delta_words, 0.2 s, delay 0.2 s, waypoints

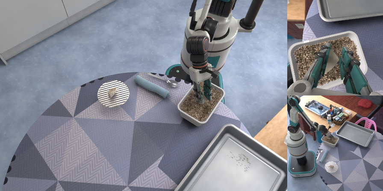R 258 974 573, 21 87 -45, -90 -1 -44, 30. Camera 1110, -1 86 51, 100 2 0

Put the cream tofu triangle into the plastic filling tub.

R down 16 away 1 tipaway 0 close 1
